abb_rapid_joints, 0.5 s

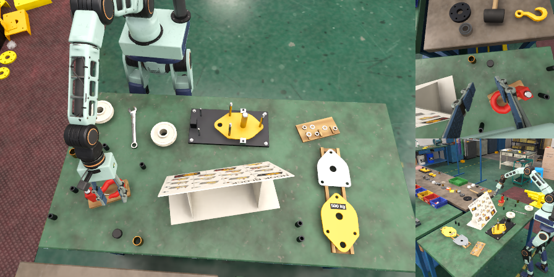R joints 0 48 2 73 7 38 -19, 740 40 164, 36 10 -93, 26 -97 -1, 56. Torso joints 433. Base. Camera 933 405 1096, -43 -8 -90, -13 99 -2
MoveAbsJ [0.1,48.1,1.7,72.6,7.2,38.4,-18.6], vmax, fine, tool0;
g_MoveTo 56.5;
Set_torso [433.2];
Set_base [0.0,0.0,0.0];

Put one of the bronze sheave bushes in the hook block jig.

MoveAbsJ [0.2,47.9,1.9,72.8,7.2,38.3,-18.7], vmax, fine, tool0;
Set_base [38.7,30.1,4.0];
